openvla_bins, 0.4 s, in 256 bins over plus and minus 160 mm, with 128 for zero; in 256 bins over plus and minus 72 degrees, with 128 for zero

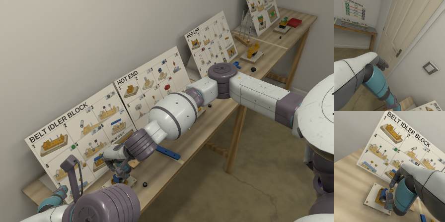R -188 237 1153, -1 75 66, -76 -43 49, 8, tips 24 37 133, 26 77 134, 9 54 88. L -287 221 650, -42 3 91, 74 -56 36, 119, tips 21 14 152, 30 -130 154, 6 -130 154. Base. Camera 1017, 0 -76 -65

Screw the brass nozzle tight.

128 126 126 128 128 128 21 128 128 128 128 128 128 128 128 132 128 128 128 128 128 128 255 128 128 128 128 128 128 128 128 128 128 128 128
